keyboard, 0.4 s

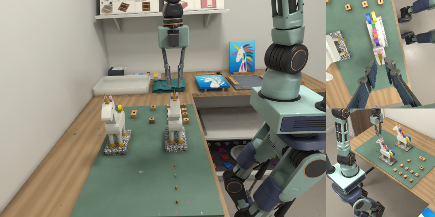R 28 243 749, 0 100 2, 100 0 -1, 22. Base. Camera 547, -2 42 91, 100 4 0

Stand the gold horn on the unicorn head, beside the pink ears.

> d6 r27 w1 z40
